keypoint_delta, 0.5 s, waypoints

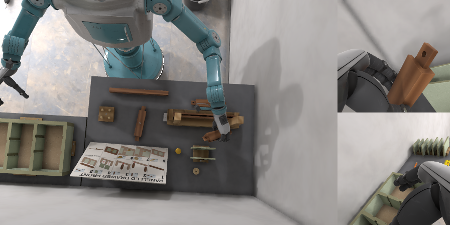R -628 1079 185, 25 55 -80, -97 13 -21, 96, tips 15 -12 123, 21 106 124, 4 106 125. L 236 1250 50, -2 93 -35, -50 30 82, 33, tips 16 -22 124, 23 -70 125, 7 -72 126. Base. Camera 2244, 0 99 12, 100 0 0

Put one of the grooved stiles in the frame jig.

R500500500 L449498566460467438473488486t500474492i499509498m499518493 B500500500
